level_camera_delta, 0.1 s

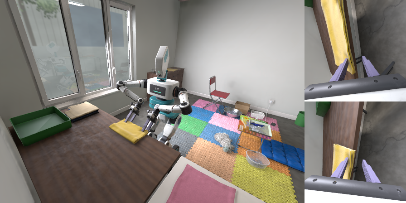R -222 722 1069, -47 64 -61, 39 77 50, 56. L -45 722 932, -47 63 -61, 39 77 50, 56. Base. Camera 1478, 1 41 91, 100 -3 0

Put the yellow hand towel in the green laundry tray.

R499499500500500500491 L500499499501500500491 B500500500
